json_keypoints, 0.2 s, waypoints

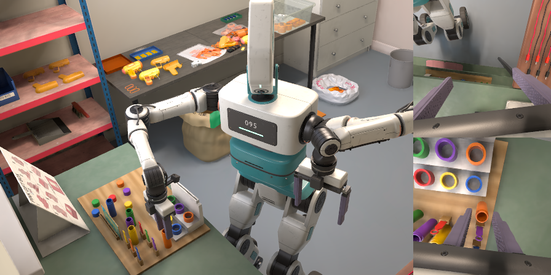R 503 -140 94, 0 0 -100, 26 97 0, 44. L 289 333 284, 0 0 -100, 0 100 0, 128. Base. Camera 1161 690 1259, -60 -53 -60, -61 79 -9
{"right": {"points": [503.2, -140.1, 214.0, 494.8, -171.1, 94.0, 511.3, -109.3, 94.0]}, "left": {"points": [289.3, 332.8, 404.3, 289.2, 406.8, 284.3, 289.3, 258.8, 284.3]}, "base": [0.0, 0.0, 0.000]}

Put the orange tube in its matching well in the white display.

{"right": {"points": [502.4, -140.9, 202.4, 494.6, -171.3, 82.2, 511.0, -109.5, 82.6]}, "base": [-0.1, 0.0, 0.000]}
